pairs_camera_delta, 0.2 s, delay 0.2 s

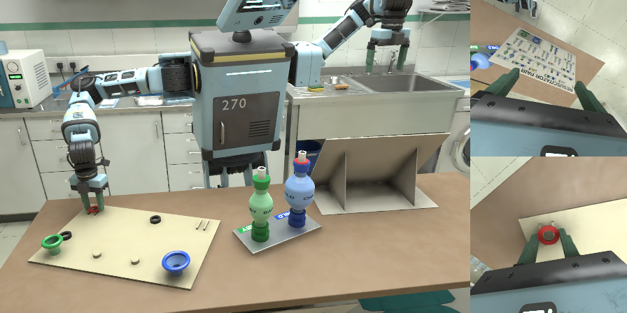R -485 173 1201, 1 90 43, 98 7 -17, 41. L 491 -293 1146, 1 90 44, 95 -14 27, 110. Base. Camera 700, -1 -90 -43

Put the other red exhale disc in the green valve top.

R: position x=+11 y=-14 z=-10 grip=-4 | L: position x=+0 y=+0 z=+0 | base forward=+0 left=+0 turn_left=+0.0
